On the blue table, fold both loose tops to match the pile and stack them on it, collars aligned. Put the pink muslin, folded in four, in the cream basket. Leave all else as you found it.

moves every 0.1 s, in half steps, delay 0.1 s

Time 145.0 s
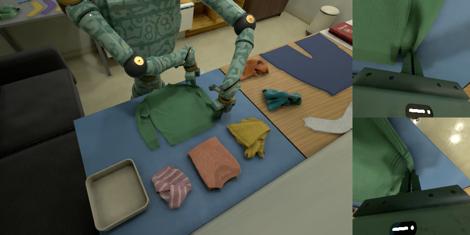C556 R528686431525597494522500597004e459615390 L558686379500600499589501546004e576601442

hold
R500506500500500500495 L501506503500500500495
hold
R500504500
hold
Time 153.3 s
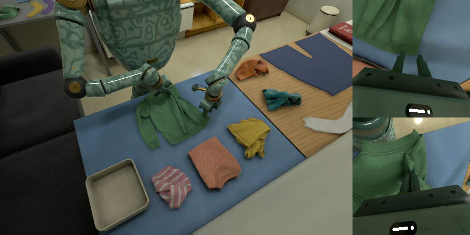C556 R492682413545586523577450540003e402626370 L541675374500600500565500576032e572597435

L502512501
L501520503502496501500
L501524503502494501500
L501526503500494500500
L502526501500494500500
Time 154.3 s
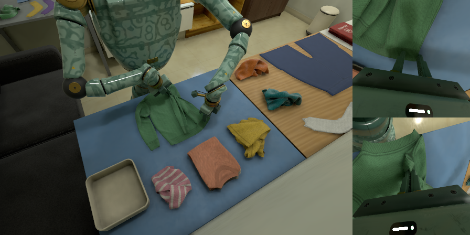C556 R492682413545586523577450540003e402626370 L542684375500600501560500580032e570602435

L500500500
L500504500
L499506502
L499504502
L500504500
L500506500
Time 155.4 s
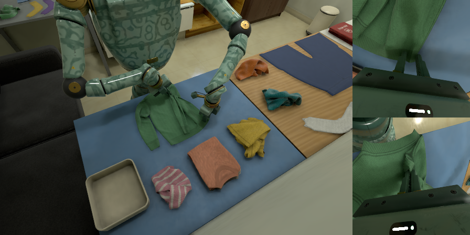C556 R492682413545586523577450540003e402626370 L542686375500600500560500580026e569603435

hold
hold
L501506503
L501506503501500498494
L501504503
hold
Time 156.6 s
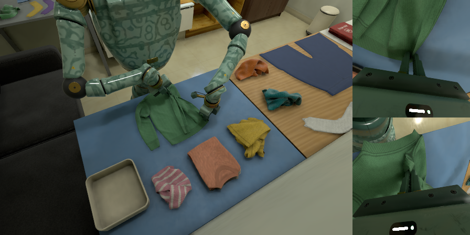C556 R492682413545586523577450540003e402626370 L542686375500600500560500580011e569603435

hold
L502506501
hold
hold
L501504503
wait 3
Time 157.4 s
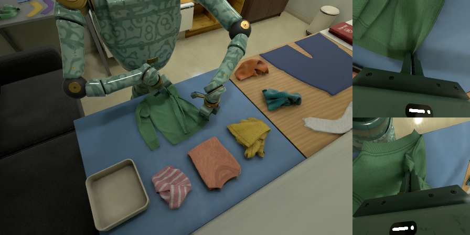C556 R492682413545586523577450540003e402626370 L542686375500600500560500580005e569603434

L502506501
hold
hold
hold
L501504503
hold
hold
hold
hold
L502506501
hold
hold
hold
L501504503
hold
hold
L501506503
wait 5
L502504501
hold
L501506503
hold
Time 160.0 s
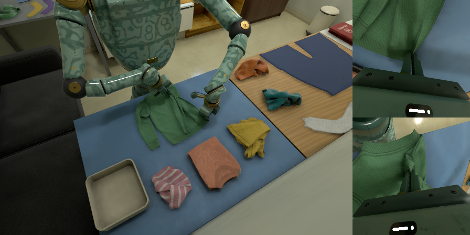C556 R492682413545586523577450540003e402626370 L542686375500600500560500580005e569603434

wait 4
L502504501
hold
L501506503
hold
hold
hold
L502504501
hold
hold
L501506503
hold
hold
hold
L501504503
hold
L502506501
hold
hold
hold
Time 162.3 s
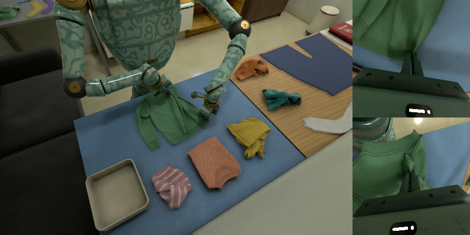C556 R492682413545586523577450540003e402626370 L542686375500600500560500580005e569603434

R500498500 L503502502500502500500
R500494500499500502500 L505498498500506500500
R502490501 L507490495500510500500
R505484503499500502500 L510480490500514500500
R507480504498500503500 L513474489500518500500
R509478505497500505500 L515472485500522500500
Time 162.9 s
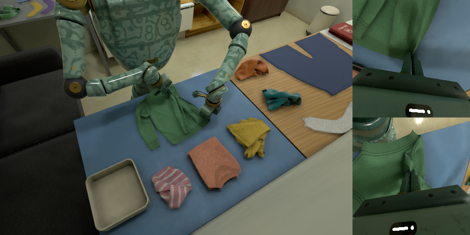C556 R492680413543587522578451540003e404625369 L544683373500600500566500575005e570601434

R512478507497500505500 L514472483500524500500
R515476510497500505500 L513472477500524500500
R518476512496500507500 L509472475500526500500
R520480513498500508500 L503474474499526497500
R518486512499500506500 L496480477501522494500
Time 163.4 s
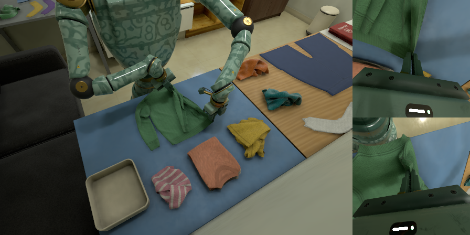C556 R496674416538590520580457542003e414623368 L547676368500600501582500558005e569598431

R513492510498500503500 L487484482500516491500
R510496510 L478486481500512488500
R508498507 L474488481499508486500
R505498503 L471494482500506484500
R502500501501500498500 L472500484502504485500
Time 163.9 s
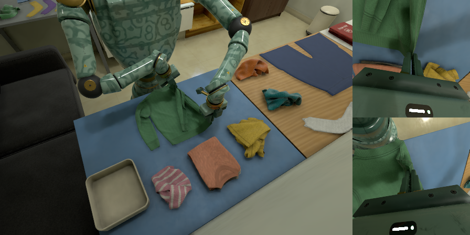C556 R500672418536591519581459542003e419623368 L542673362509600500588492547005e563596424

R497508501502500497500 L471506486503502483500
R492514498503500495500 L473510487501500482500
R489518496504500493500 L475516488501498482500
R490520494504500493500 L478520490501498482500
R492520498503500495500 L482524492502498485500
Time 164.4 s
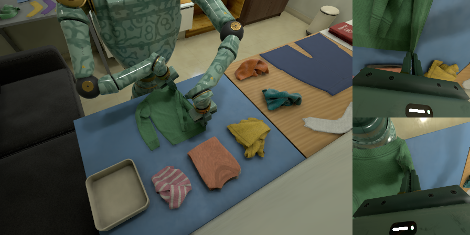C556 R498675417540589521579455541003e413625369 L535675359525597502585477547005e551597416

R492520498503500495500 L485524494501500487500
R494520499503500495500 L488526493500500488500
R495518497 L490524494501498489500
R497512498501500498500 L495518497
R497506501501500498500 L497510501500500496500
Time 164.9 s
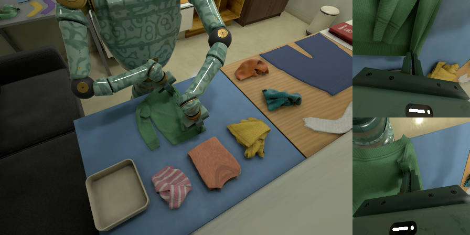C556 R497680416543587523577451540003e408627371 L532682357535593505582467547005e541601413

R499502502 L500504500
hold
hold
R500500500
R500500500500500500510 L500498500500500500505
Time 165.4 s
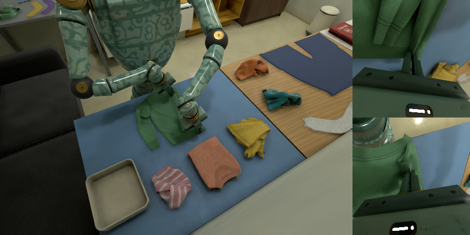C556 R497681416544587523577450540003e408627371 L531683357536593504581466547005e541602413

R497500501501500498506 L497498501
R496498500501502498512 L494498499500500500508
R495496497 L492496498
R493494496500500500509 L492494498500500500506
R493490496499500502500 L495490497499500502500
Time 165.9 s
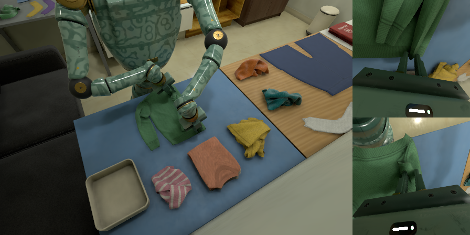C556 R496680415545586523577450539022e406627371 L530683356536593505581466547024e540602413

R492486498 L493486496
R490478497498500503500 L492478498499500502500
R487470495497500505503 L490468497498500503500
R487458495497500505500 L491458495
R487456495497500505500e506472476 L492456498498500503503
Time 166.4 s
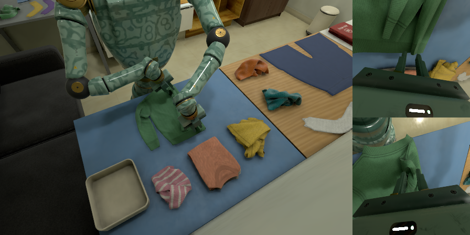C556 R493674414542588521579453540025e406624367 L528676355534594503582468547024e542598412

R491470495 L494470499
hold
hold
hold
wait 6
R491496495499500502500 L506496506500502500500
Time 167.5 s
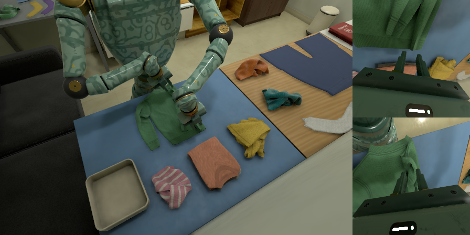C556 R492670413541589521579454541025e407621365 L527672355533594503583470548027e543596412

R481492485498500503500 L511492513501504503500
R466486467497500505500 L521486523500506504500
R450482454497500510503 L526480535501508507500e561480527
R440478444495500513500 L528476548501512510500e570476534
R435476436493500512500 L526476556501514510503
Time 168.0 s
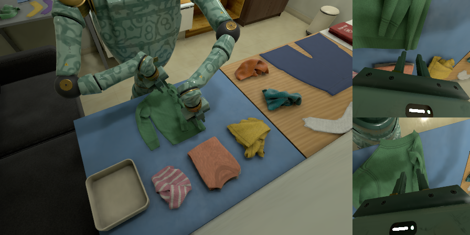C556 R483667406536591519582460541028e398613360 L532669361530596501586473543027e556592417

R435476436492498514500 L519480556501514510500
R438480438494500515500 L508482552503514511500
R443484438494500515500 L495486545503514511500
R448486437492500514503 L485492540503516511500
R459488429493500512500 L471498541505522512500
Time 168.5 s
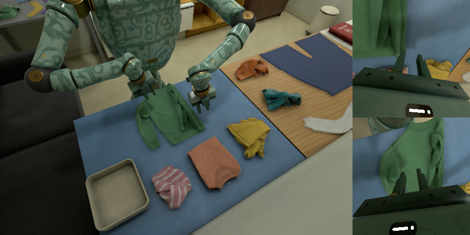C556 R467662389524596513585472544028e385601356 L534664374520598498593481531030e569590427

R469490416496500511500 L458500547505526512500
R481492403496500511500 L447500555504528514500
R493492398494500510500 L441500561504530514503
R505492395493500512500 L438500566505530512500
R516492401494500510500 L441500566505528512500
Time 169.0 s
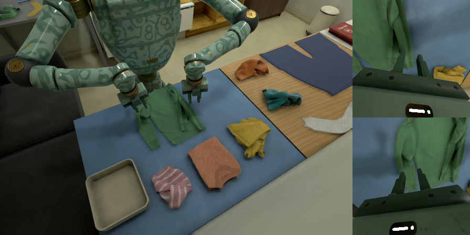C556 R461660365515599508588483545031e383593354 L521664387508600498600492506033e572592432

R525494413494500510500 L443500562505528512500
R532498431494500510500 L442500555504528509500
R539500446493500508500 L437500539503526506500
R545502456494500506500 L428502519501522503500
R548504463494500506500 L414504503500520500500
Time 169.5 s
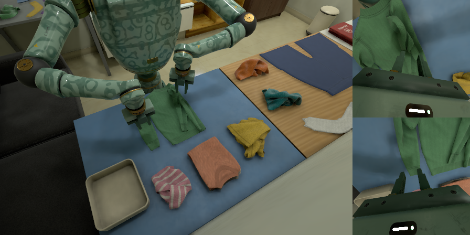C556 R470659345506600504589493546031e397592351 L505664400500600499598500480033e567595428

R550506468494500506500 L405506491500520500503
R550508475494500506500 L398508482500522500500e415522444
R546510482497500505500 L398508478500520500500e411522451
R543512489498500503500 L403508481500514500500
R540514497 L407510483499508502500
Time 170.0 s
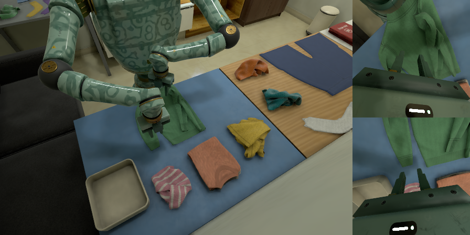C556 R482661337500600502589499546031e414593351 L479666397501600500593499463036e545600414

R539522503 L411514483
R541526509 L415514480
R538528514 L422514480
R532526516 L433512481
R523520513 L453510485
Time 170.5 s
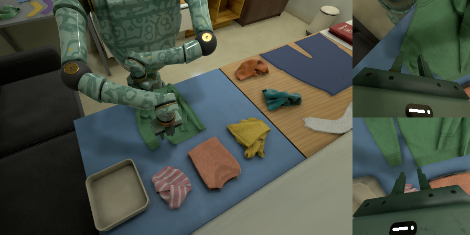C556 R493668339500600501589500546031e425597354 L457670392500600500592500461036e523603409

R513510510 L473506492
R506504506 L489502496
hold
L500500500
hold
hold
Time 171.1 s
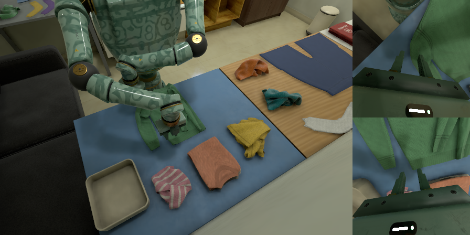C556 R495670341500600501589500546031e426598355 L452671390500600500592500461036e519604409

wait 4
R503506502500502500500 L505504503500498500500
R505514503500504500497 L510512506500496500500
R510524503499506502500 L514520508500492500500
R511530504497508501500 L515526506500490500500
R510534503498508499500 L511528504500490500500
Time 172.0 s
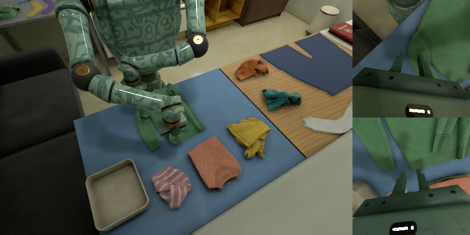C556 R497674341499600501590500543028e429600357 L454675391500600500594500465036e522606410

R505534503498506499500 L507528504500492500500
R502534501500504500500 L503528502500494500500
R500532500500502500497 L502530501
R500528500 L500524500500500500500
R500518500 L499516502
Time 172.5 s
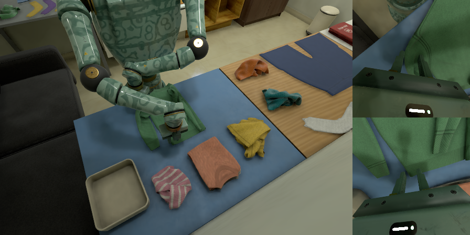C556 R498683341499600500592501539025e432605360 L455683391500600500595500470036e521610413

R499510502 L499508502
hold
hold
R500498500
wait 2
R500500500 L500500500
R500502500 L500502500
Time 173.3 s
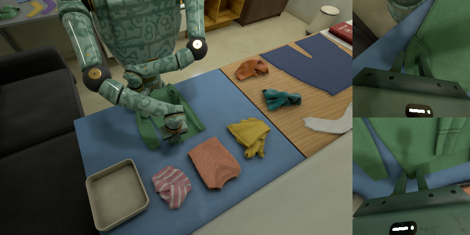C556 R498685341499600500592501539025e432606361 L455684391500600500595500470036e521611413

R499504502 L500504500
R499506502 L499506502
R500506500 L499506502
R502504501 L500504500
R502504501500500500496 L500504500500500500495
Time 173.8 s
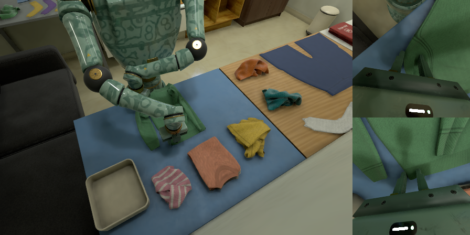C556 R498687341500600500592500539025e433606361 L455686391500600500595500470036e521612413

R501506503 L500506500
R501506503500500500496 L502506501500500500493
L503504499
R501504503500500500496 L503506499500500500495
hold
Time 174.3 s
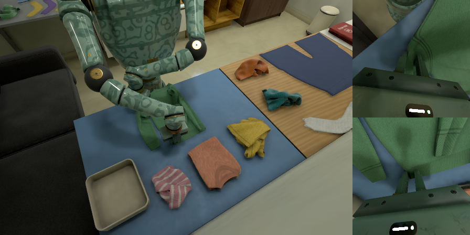C556 R499687342500600500592500539014e433607361 L456687391500600500595500470019e521612414

R501506503499500502496 L503504499500500500495
hold
R502504501500500500497 L503504499500500500495
L504504500
R501504503 L504504500502500501497
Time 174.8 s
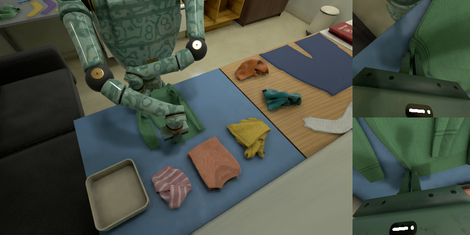C556 R499687342500600499592500539004e434607362 L456686391501600500595499470009e521612414

hold
R503504502502500501495 L503504499
hold
L504506500
hold
